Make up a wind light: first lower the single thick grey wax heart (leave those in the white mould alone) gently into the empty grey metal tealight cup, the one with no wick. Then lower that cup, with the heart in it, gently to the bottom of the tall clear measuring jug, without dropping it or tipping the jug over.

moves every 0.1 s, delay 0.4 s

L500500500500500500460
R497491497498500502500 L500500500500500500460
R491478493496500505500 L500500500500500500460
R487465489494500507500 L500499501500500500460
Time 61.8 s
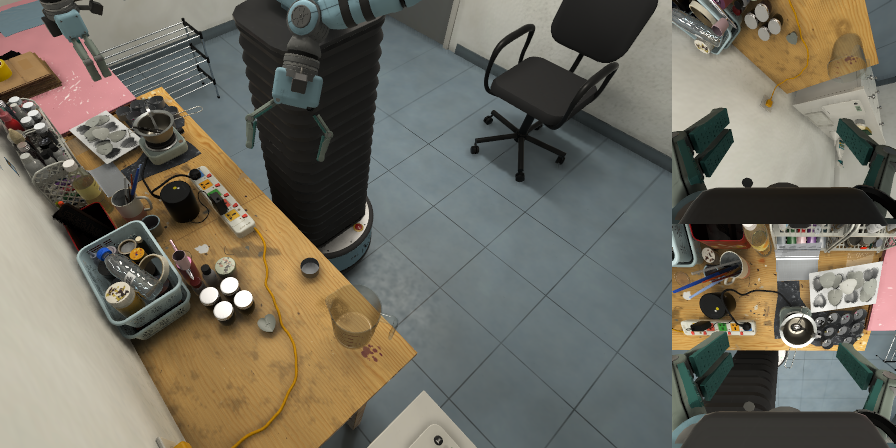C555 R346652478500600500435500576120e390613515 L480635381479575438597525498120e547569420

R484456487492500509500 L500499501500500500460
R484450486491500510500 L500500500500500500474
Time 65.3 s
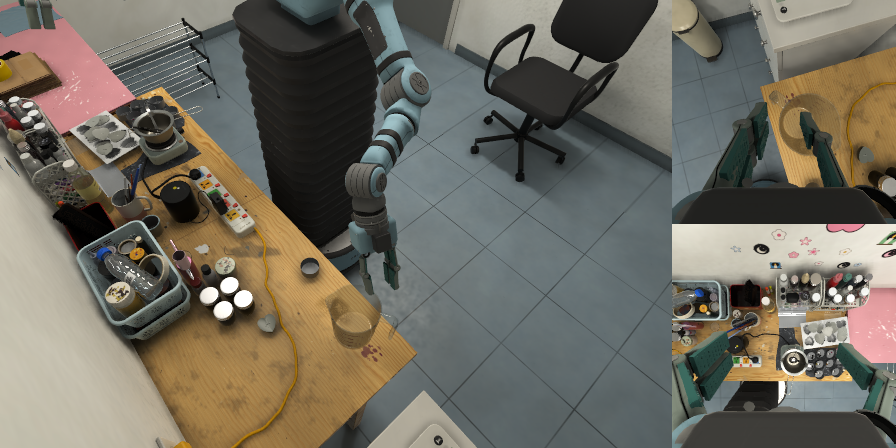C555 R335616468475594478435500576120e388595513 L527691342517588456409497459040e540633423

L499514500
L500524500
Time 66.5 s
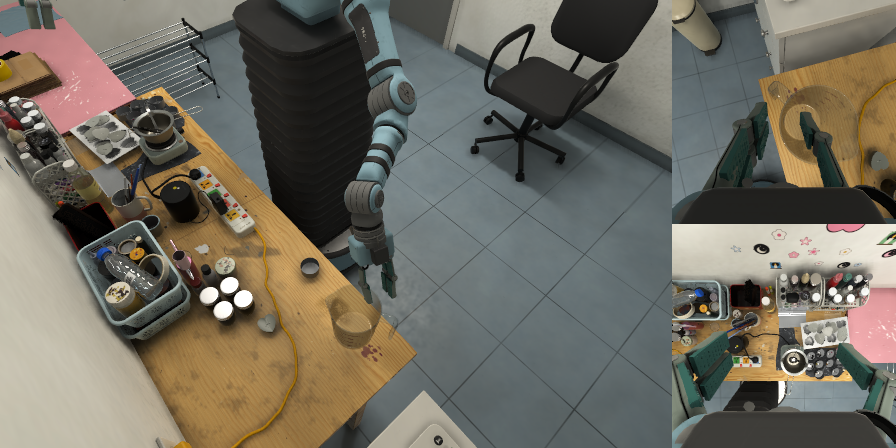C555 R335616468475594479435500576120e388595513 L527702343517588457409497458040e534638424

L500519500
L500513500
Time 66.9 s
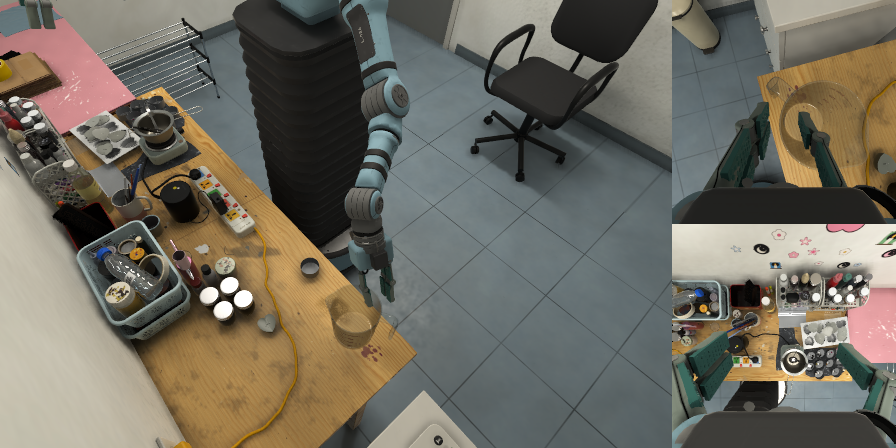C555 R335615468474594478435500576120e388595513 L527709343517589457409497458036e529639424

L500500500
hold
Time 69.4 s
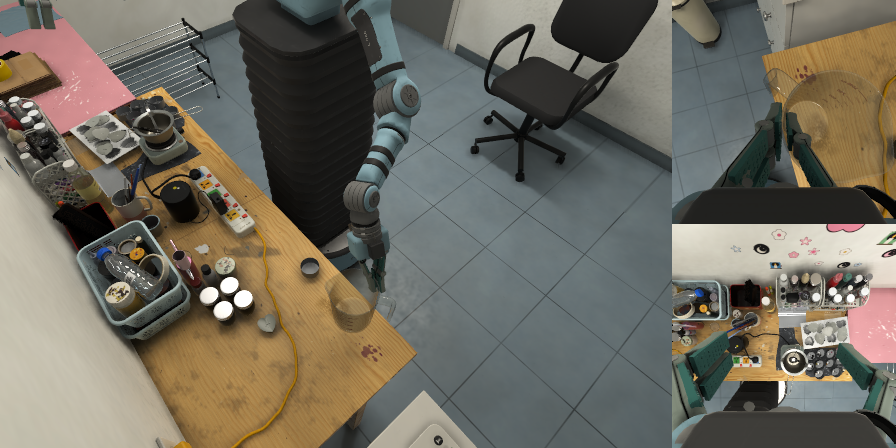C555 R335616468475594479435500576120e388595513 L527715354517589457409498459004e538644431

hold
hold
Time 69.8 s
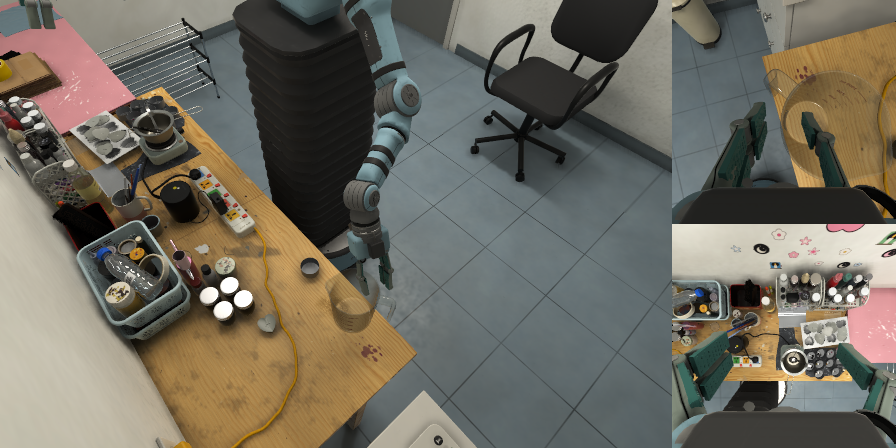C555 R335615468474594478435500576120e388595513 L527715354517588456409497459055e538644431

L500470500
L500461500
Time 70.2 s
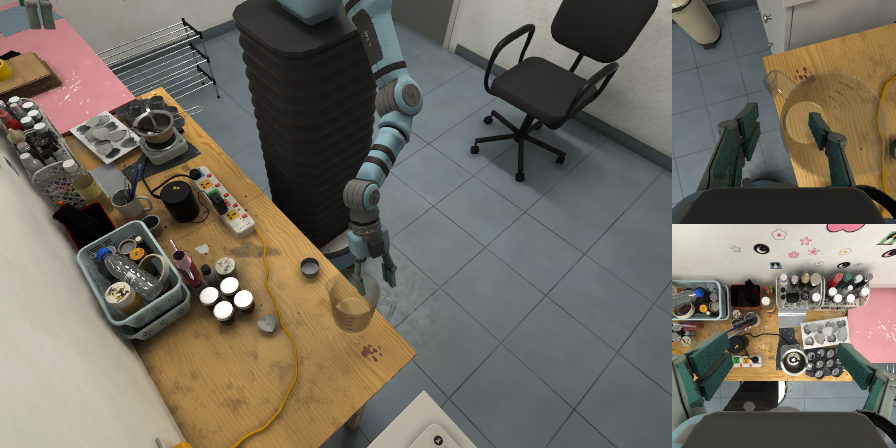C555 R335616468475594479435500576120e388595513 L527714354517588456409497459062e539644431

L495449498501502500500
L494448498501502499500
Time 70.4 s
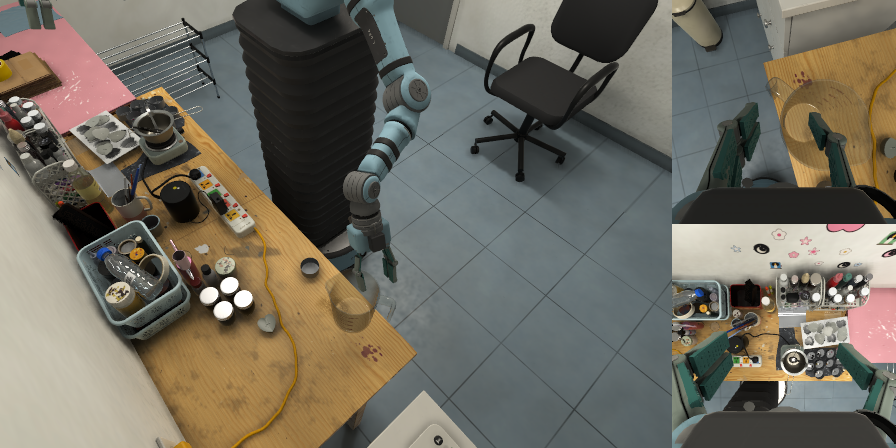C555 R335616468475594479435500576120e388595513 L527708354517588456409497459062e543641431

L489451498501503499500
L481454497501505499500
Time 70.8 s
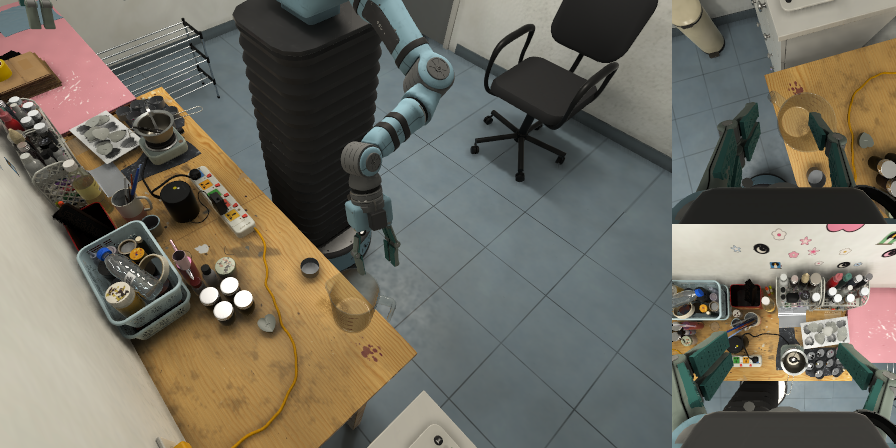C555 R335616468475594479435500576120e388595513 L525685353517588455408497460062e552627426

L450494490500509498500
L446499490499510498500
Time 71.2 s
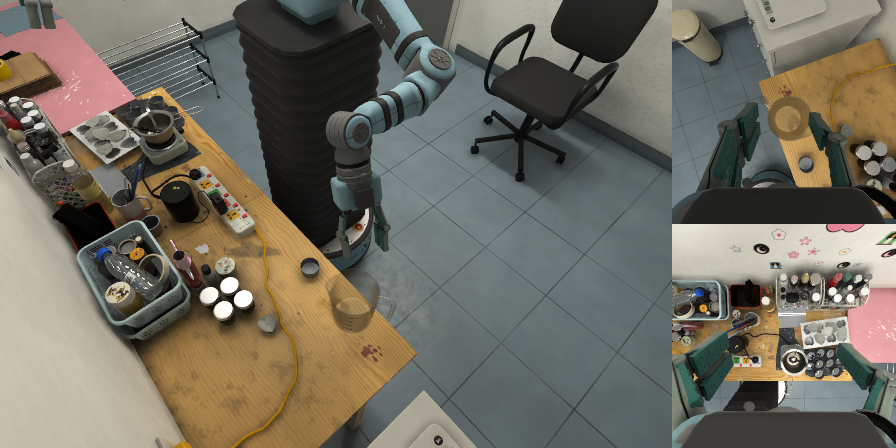C555 R335615469474594478435500576120e388595513 L516668352515588455405499468062e550620422

L446498492499510498500
L448498492498510498500
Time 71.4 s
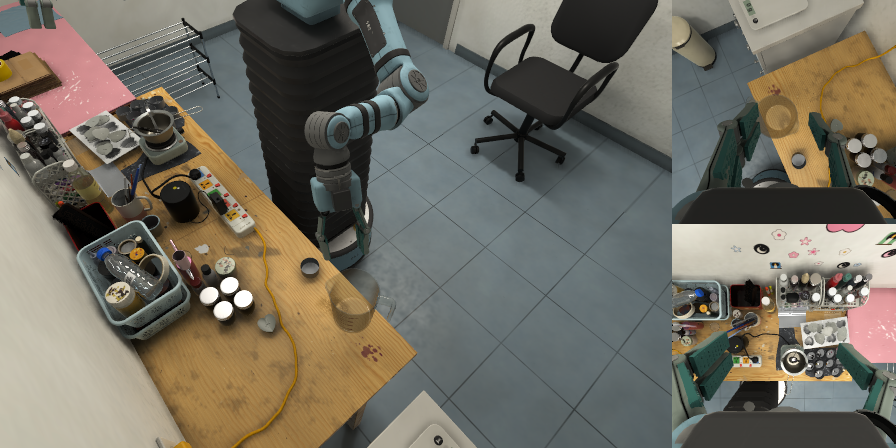C555 R335615468474594478435500576120e388595513 L505668349513588455403501474062e538630420

L448499492498510498500
L448499492499510498500
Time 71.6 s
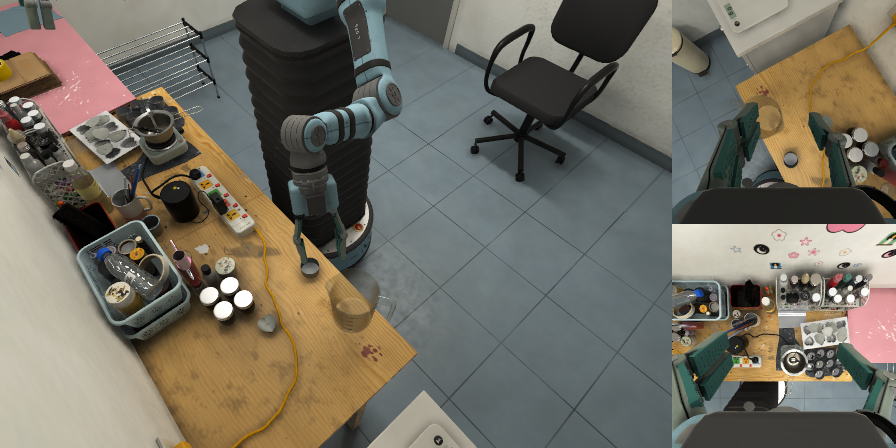C555 R335616468474594479435500576120e388595513 L494668347511588454402503481062e526635420

L454499493499509498500
L464499495499507499500
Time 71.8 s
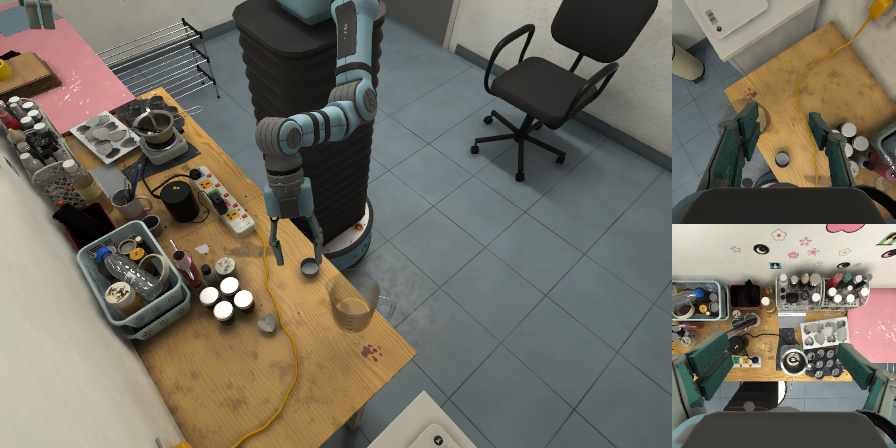C555 R335616468474594479436500576120e388595513 L485668346510588454401504487062e513636419

L478498497498505500500
L490498499
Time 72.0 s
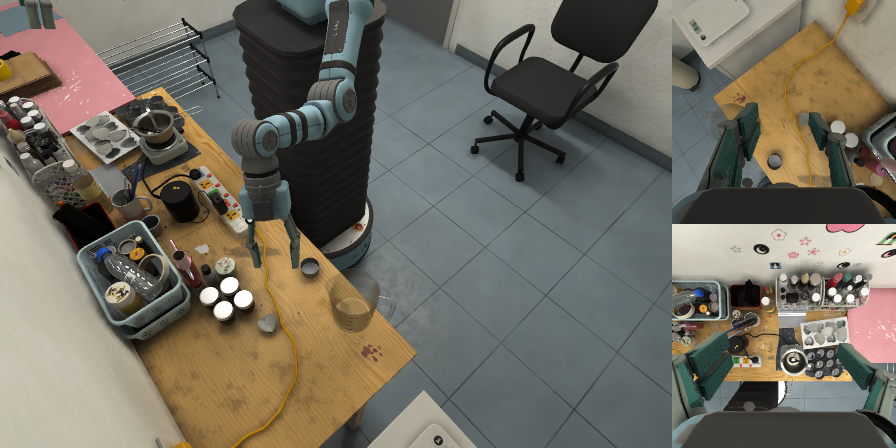C555 R335615468474594478435500576120e388595513 L472668344508588453400506495062e502635419

hold
hold
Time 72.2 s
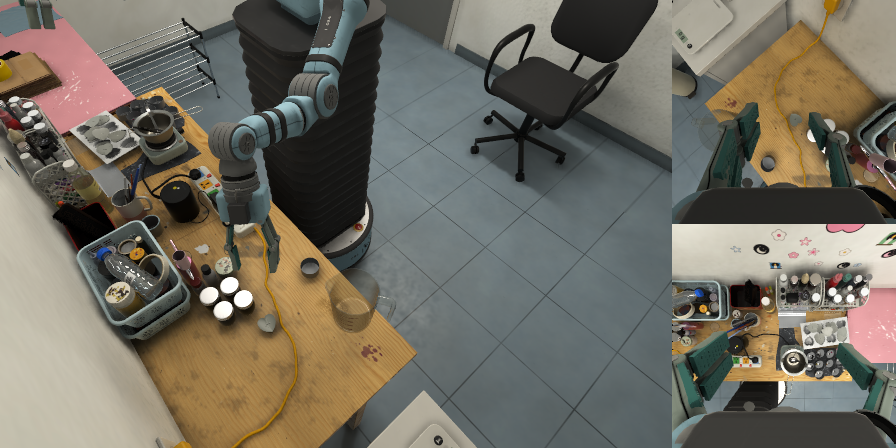C555 R335616468474594478435500576120e388595513 L463668342507588452400508501062e492631419

hold
R500501500 L500501500
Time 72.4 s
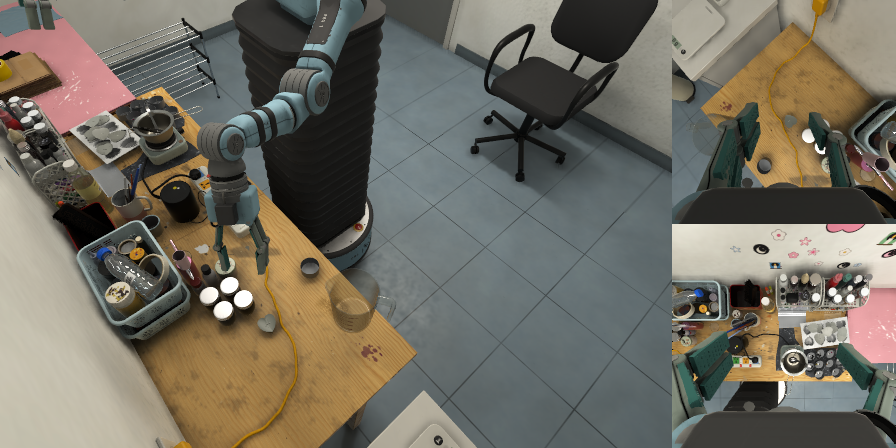C555 R335616468474594479435500576120e388595513 L459668342506587452400508503062e488629419

R499505500e500504500 L499504500e499503500
R500509500e500509500 L499509500e499508500
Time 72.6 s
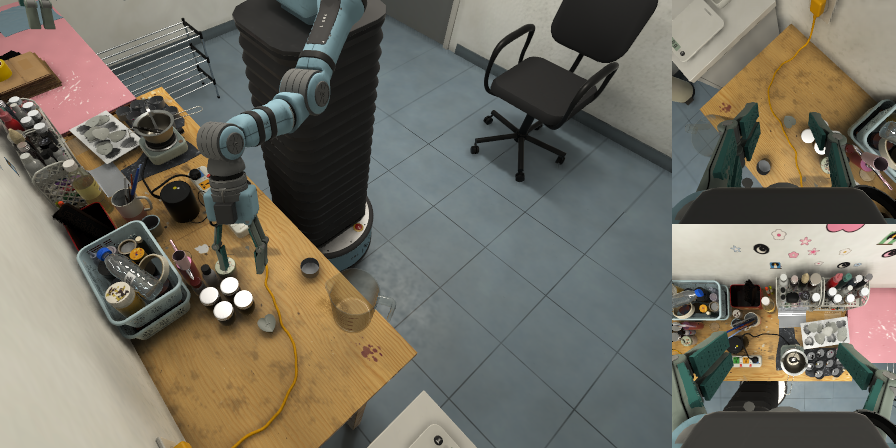C555 R335616468475594478435500576120e388595513 L459667342505587451400508504062e488629420

R500514501e500514500 L500514500e499515500
R500518500e500518500 L501518500e500520500
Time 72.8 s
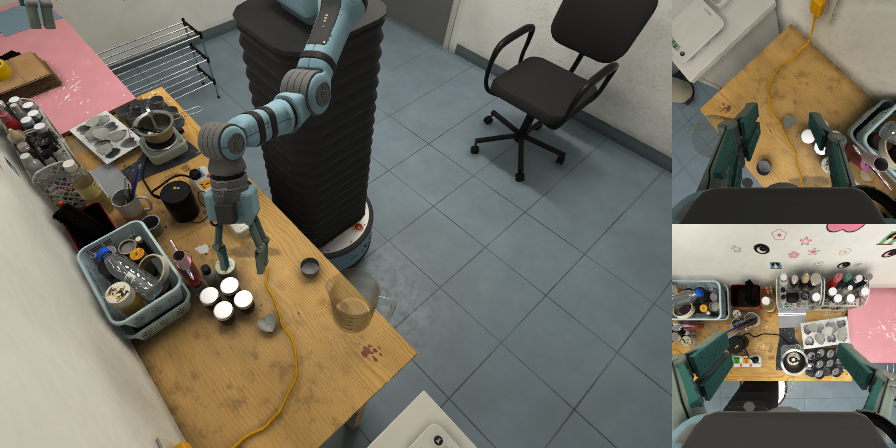C555 R335615468474594478435500576120e388595513 L459667342505587451400508504062e488629420

R500522500e500522500 L501522500e500522500
R501525500e500526500 L500526500e500522501
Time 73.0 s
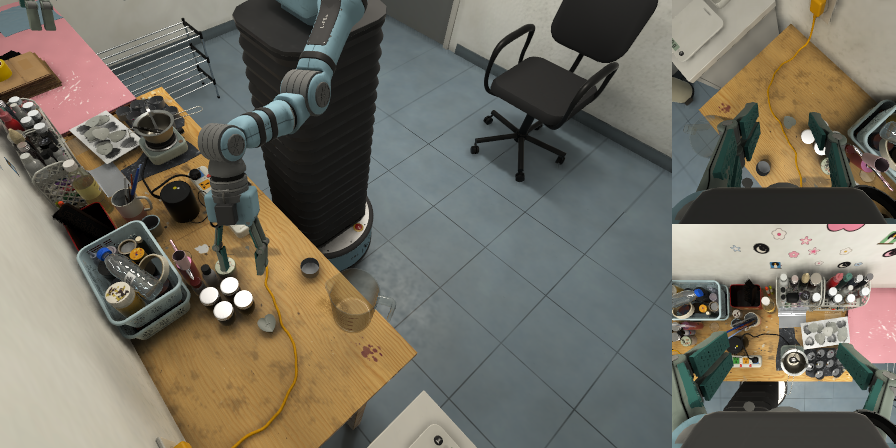C555 R335617468475594479435500576120e388595513 L459669342505587451400508504062e488630420

R500524500e500525500 L500524501e500521501
R500519500e500519500 L500519501e500519500
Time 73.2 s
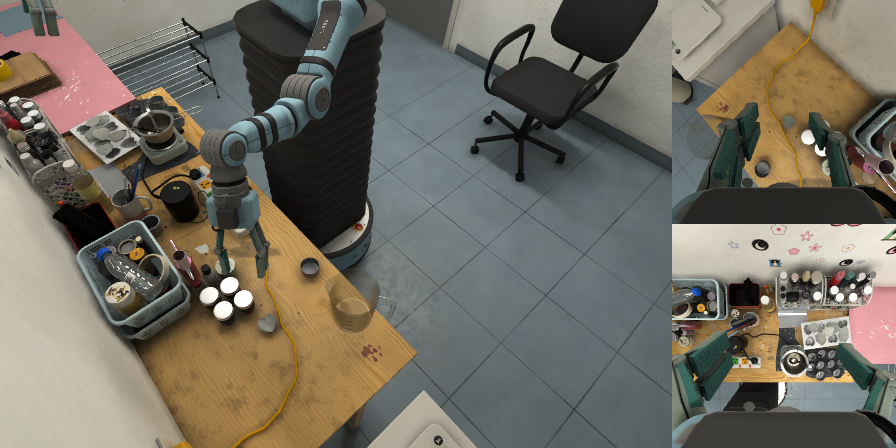C555 R335619468475594478435500576120e388598513 L459671342505587451400508504062e488632420

R500517501e500516500 L500516500e499518499
R501518501e500519500 L500518500e499519499
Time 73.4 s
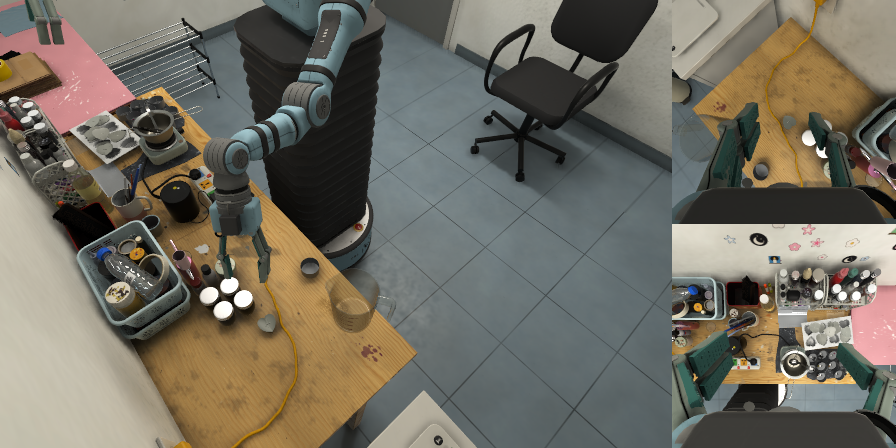C555 R335624468475594479435500576120e388603513 L459676342505587451400508504062e488637420

R500520501e500521500 L500520500e500520500
R500520500e500520500 L500520500e500520500
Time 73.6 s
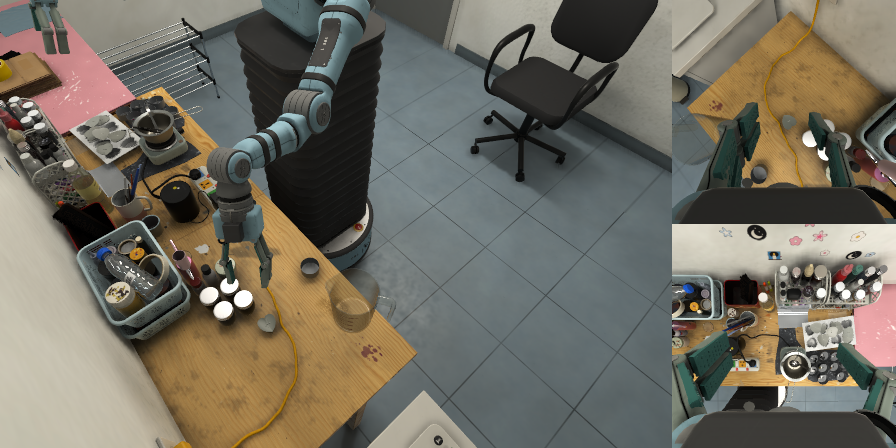C555 R335631468474594478435500576120e388609513 L459683342505587451400508504062e488642420

R500520500e500519500 L500520501e500520500
R500517500e500517500 L500517501e500519500
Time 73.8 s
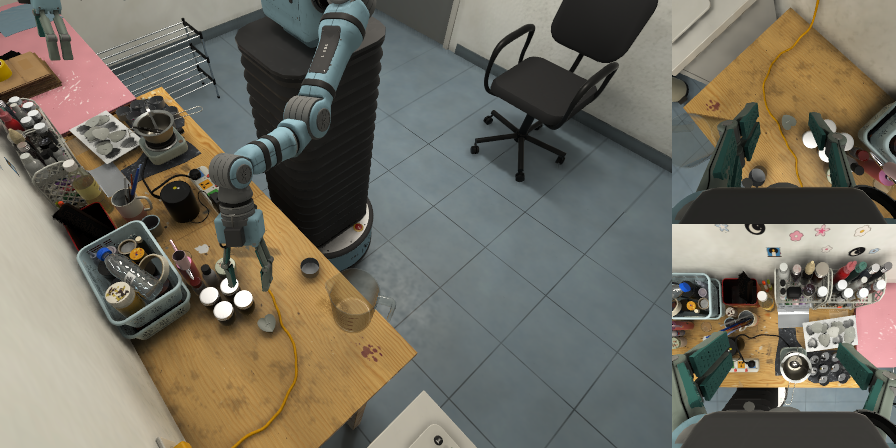C555 R335635468475594479435500576120e388612513 L459687342505587451400508504062e488646420

R500517500e500517500 L500517500e500518499
R501518501e500519500 L500518500e499519499
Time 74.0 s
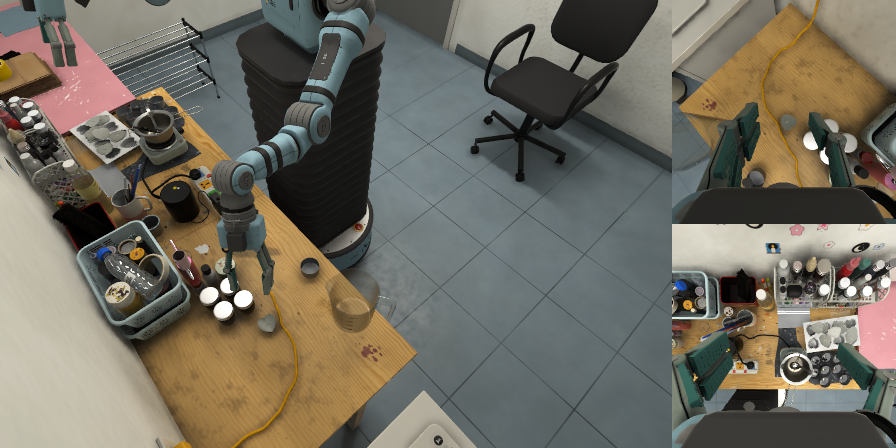C555 R335639468474594478435500576120e388617513 L459691342505587451400508504062e488650420

R501520500e500521500 L500520500e500520500
R500520500e500520500 L500520500e500520500
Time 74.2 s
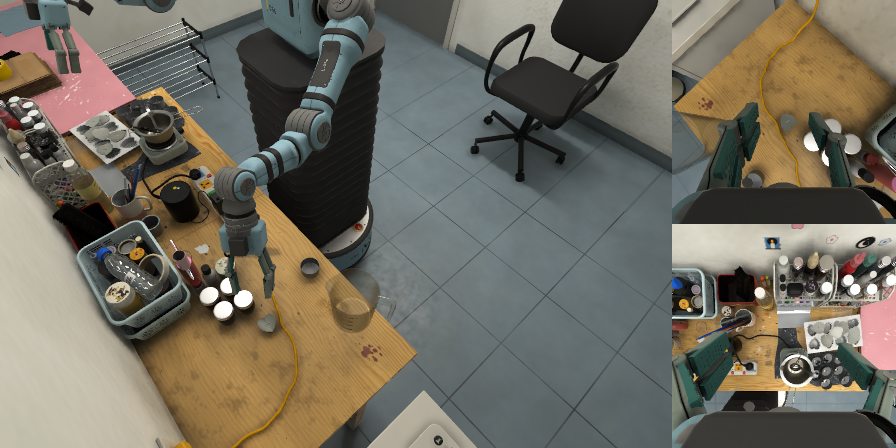C555 R335643468475594479435500576120e388621513 L459695342505587451400508504062e488654420

R500519500e500518500 L500519500e500519500
R500520501e500520500 L500520500e500520500
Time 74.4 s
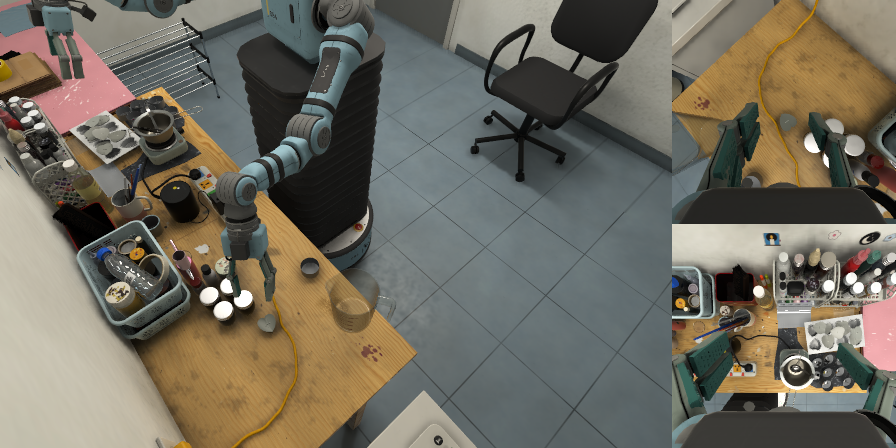C555 R335647468475594479435500576120e388625513 L459699342505587451400508504062e488658420

R500520501e500520500 L500520501e500520500
R500519500e500519500 L501519501e500520500
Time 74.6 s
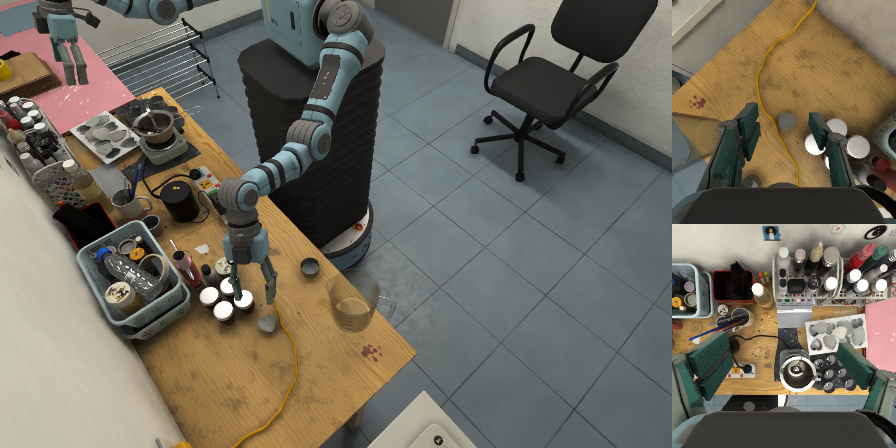C555 R335651468475594478435500576120e388629513 L459703342505587451400508504062e488662420

R500518500e500518500 L500517500e500518500
R500518500e500518500 L500518500e499518499
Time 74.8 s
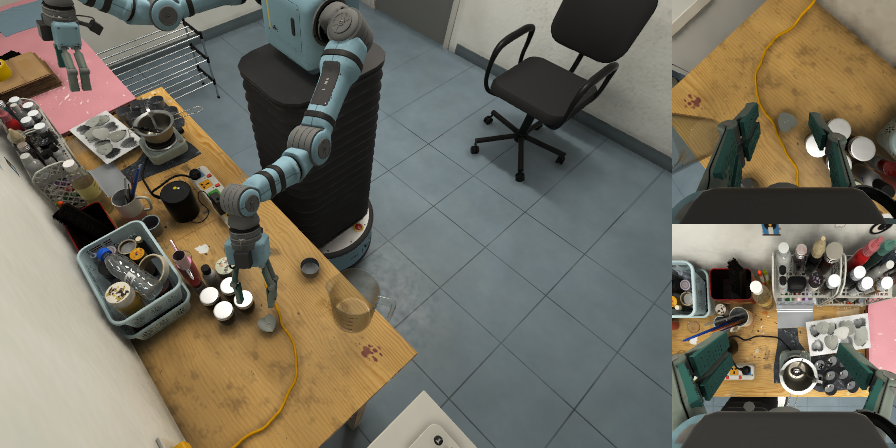C555 R335654468475594479435500576120e388633513 L459706342505587451400508504062e488666420

R500518500e500519500 L500518500e499519500
R500519500e500519500 L500519500e500520500
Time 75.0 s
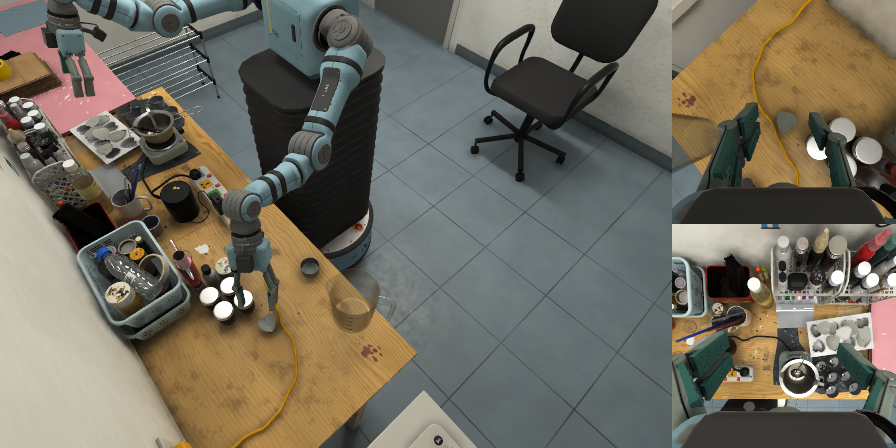C555 R335660468475594479435500576120e388638513 L459712342505587451400508504062e488671420

R500520501e500520500 L500520500e500520500
R500519501e500519500 L501519501e500520500
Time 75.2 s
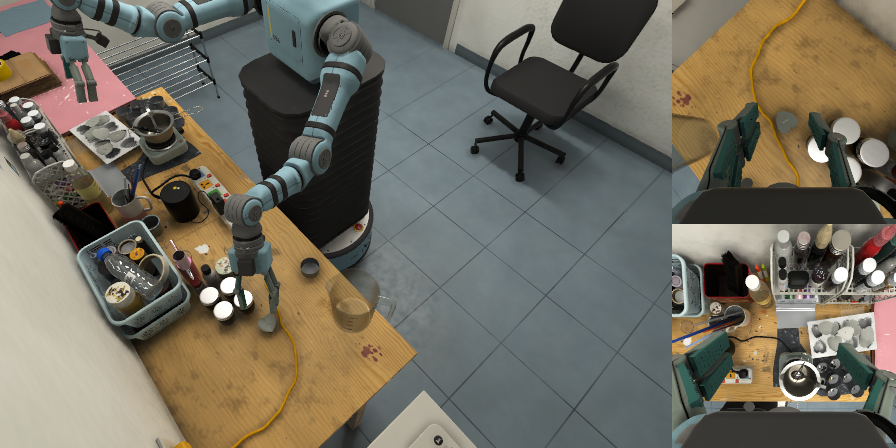C555 R335664468475594478435500576120e388641513 L459715342505587451400508504062e488675420

R500515500e500515500 L500514501e500518499
R501509500e500510500 L500509500e499514499
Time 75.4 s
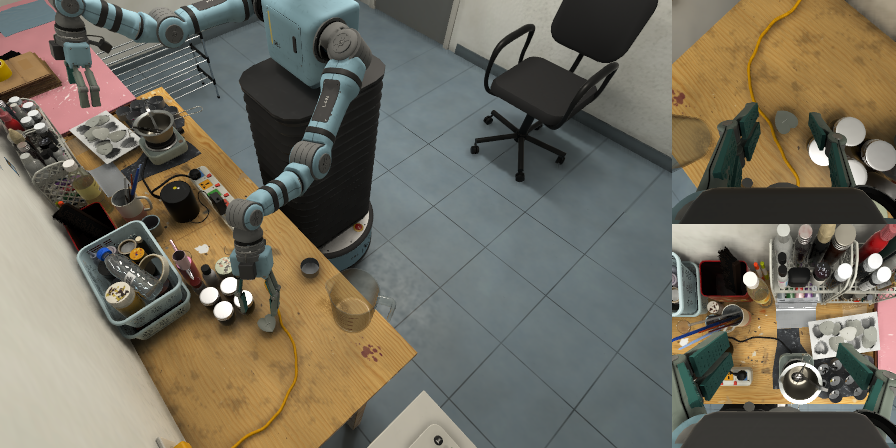C555 R335667468474594478435500576120e388645513 L459719342505587451400508504062e488679420

R501505500 L500505500
hold
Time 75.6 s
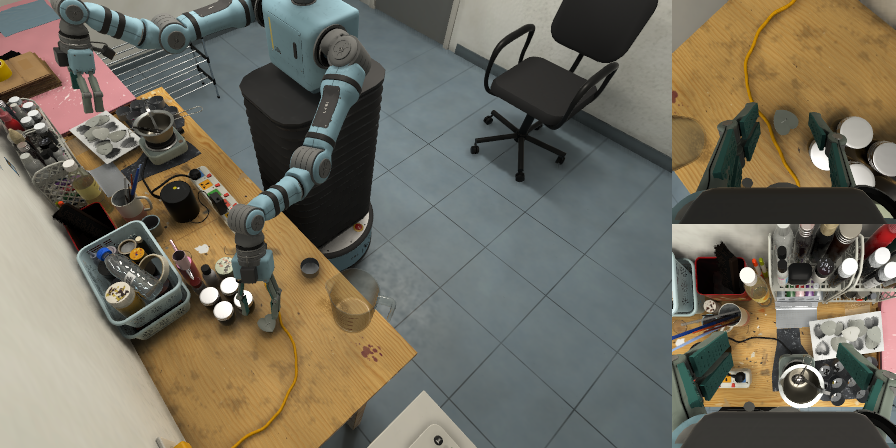C555 R335672468475594479435500576120e388650513 L459724342505587451400508504062e488683420

hold
hold
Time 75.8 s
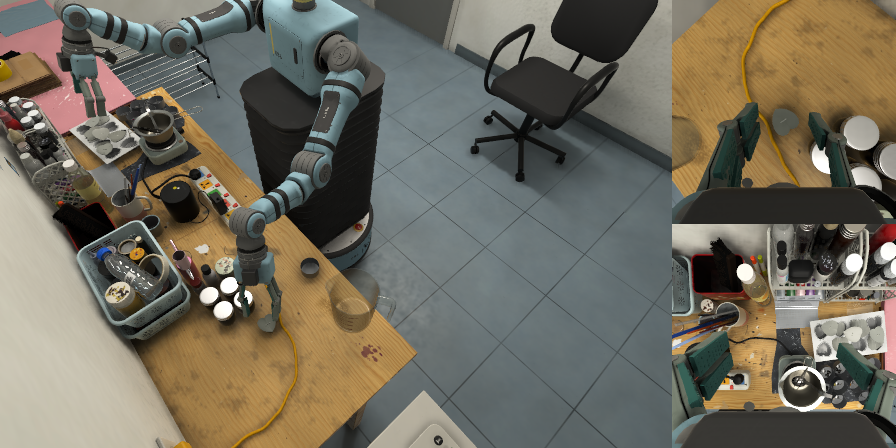C555 R335675468475594479435500576120e388653513 L459727342505587451400508504062e488687420

hold
L500509497500498500500
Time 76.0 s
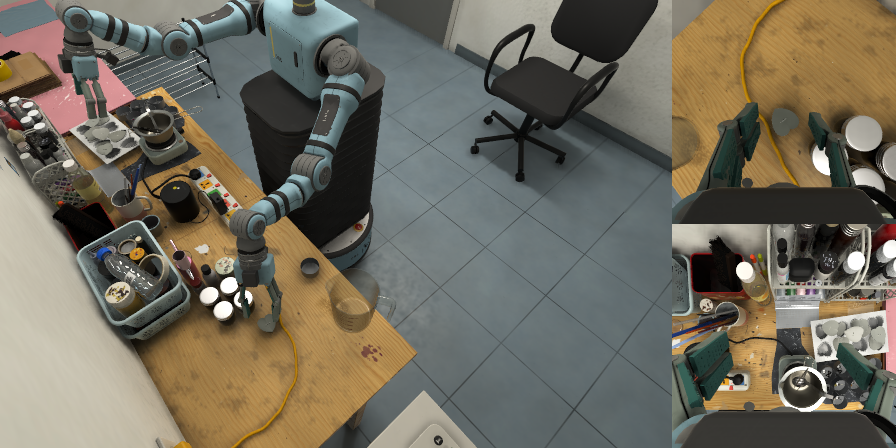C555 R335675468474594478435500576120e388654513 L459727342505587451400508504062e488689420

L500517494500496500500
L500522494
L499523496500498500500
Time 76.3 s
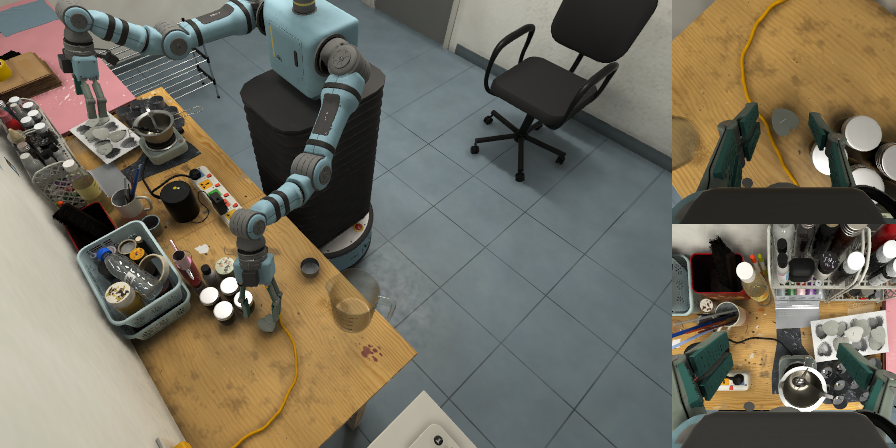C555 R335675468474594478435500576120e388654513 L459727342505587451400508504062e488689420

L499520498
L500515500
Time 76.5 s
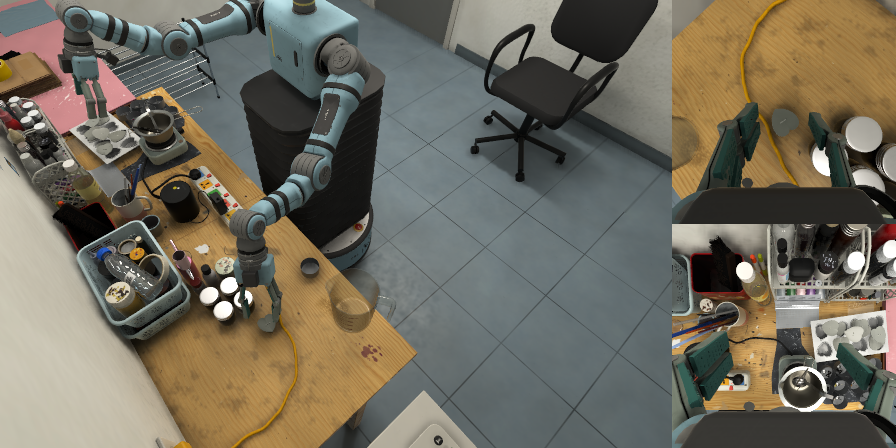C555 R335675468474594478435500576120e388654513 L459728341505587451400508503062e487688419

L500507501
hold
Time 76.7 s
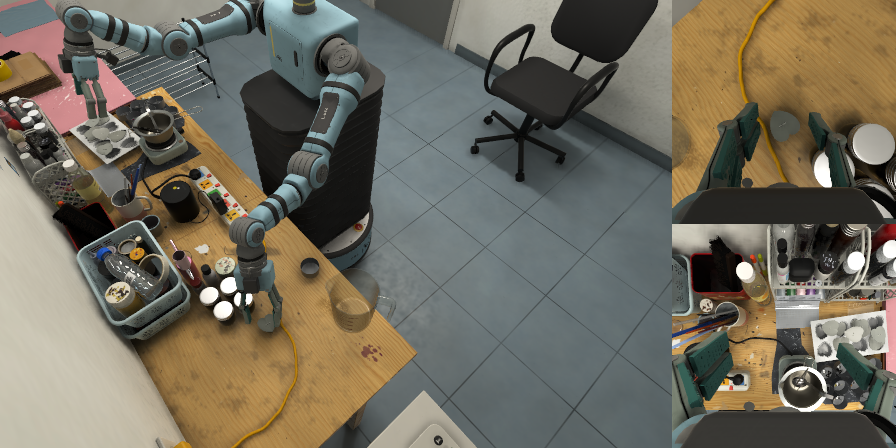C555 R335675468474594478435500576120e388654513 L459733340507587451400508501062e486686419

hold
hold
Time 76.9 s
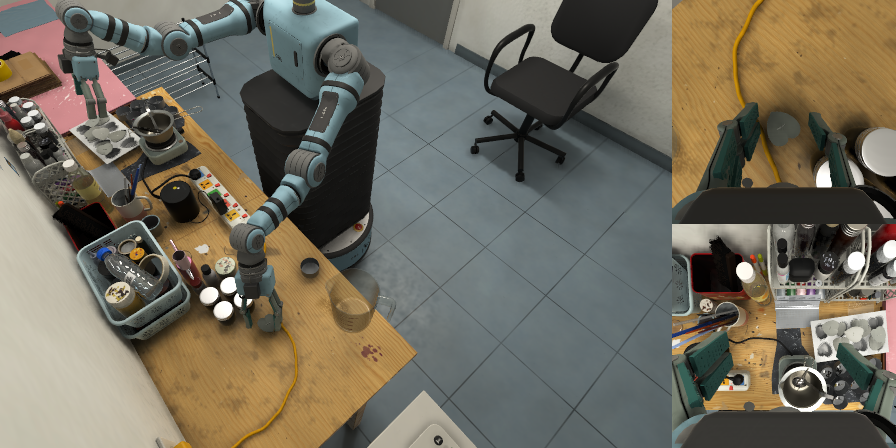C555 R335675468474594478435500576120e388654513 L459737339507587452400508500062e484685419

L501502500
L502502500
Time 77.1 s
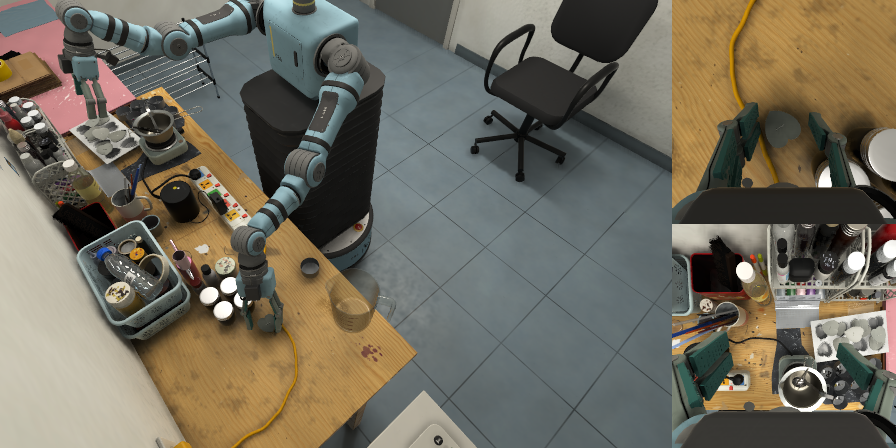C555 R335675468475594478435500576120e388654513 L459739339507587451400508500062e484685419

hold
hold
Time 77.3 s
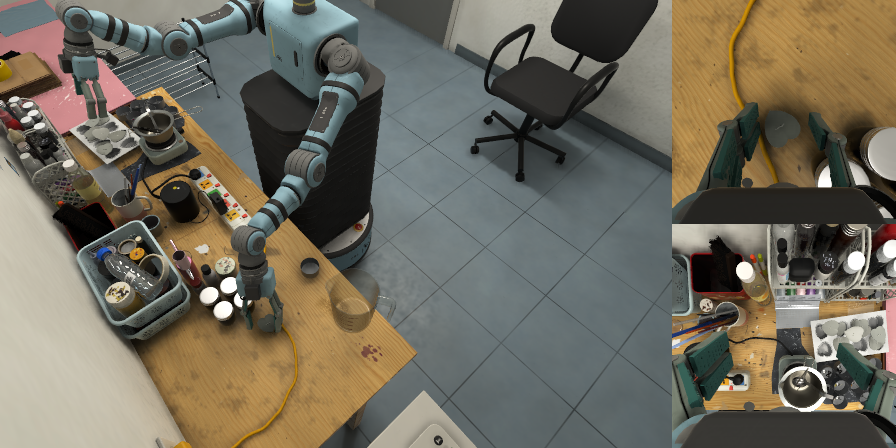C555 R335675468475594478435500576120e388654513 L459739339507587451400508500062e484686419

hold
L500500500500499500478
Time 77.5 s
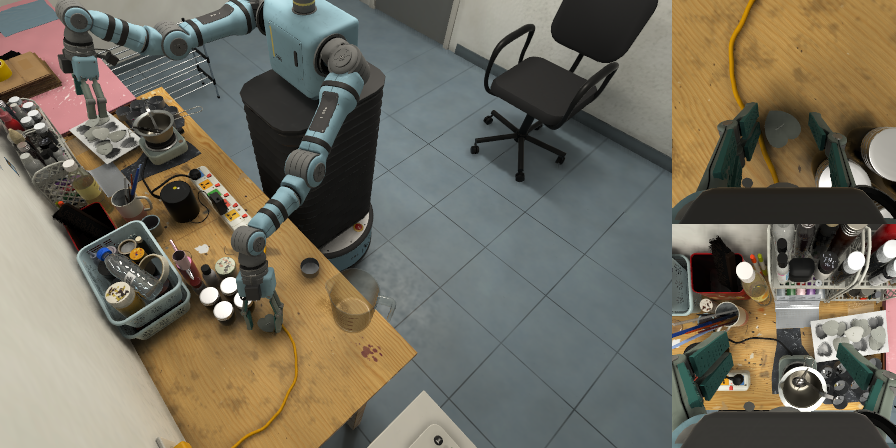C555 R335675468475594478435500576120e388654513 L459740339507587451400508500062e484686419

hold
L500500500500500500500
hold
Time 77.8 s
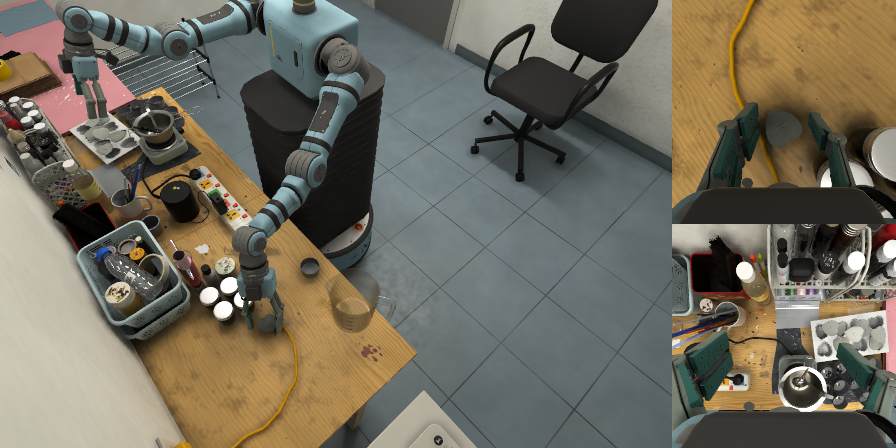C555 R335675468475594478435500576120e388654513 L459740339507587451400508500062e485686419

hold
L500500500500500500495
